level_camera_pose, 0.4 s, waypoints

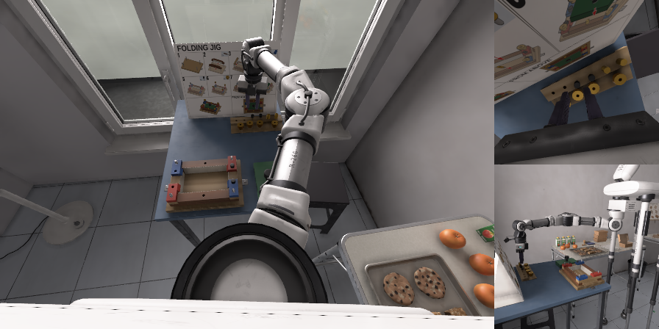R 23 524 680, 0 100 0, 99 0 -16, 27. Base. Head 1 55. Camera 620, 0 82 58, 100 0 0
R506631420500600500599500484027 B500500500 E500500

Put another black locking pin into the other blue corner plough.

R506644420500600500599500483027
